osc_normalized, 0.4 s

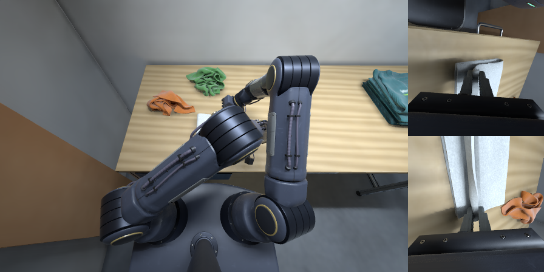R 543 -83 837, 0 61 -79, 0 79 61, 10. L 328 -76 839, 0 61 -79, 0 79 61, 12. Base. Head 0 60. Camera 40 -2 1497, 49 0 -87, 0 -100 0

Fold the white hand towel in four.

[-0.001, -0.015, -0.018, 0.010, 0.001, 0.001, 0.91, 0.000, -0.021, -0.019, 0.008, 0.000, -0.001, 0.88, 0.000, 0.000, 0.000, 0.000, 0.000]
